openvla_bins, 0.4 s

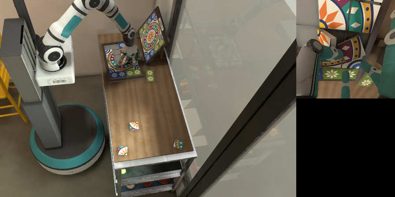R -119 -273 1928, 2 58 81, 85 42 -32, 52, tips 0 -22 139, 111 -36 131, 23 32 147, -24 33 147, -113 -37 129. Base. Camera 1539, 9 -55 -83

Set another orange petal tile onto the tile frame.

99 120 127 138 113 139 121 128 135 128 128 128 128 128 128 128 128 128 128 128 128 128 127 128 128
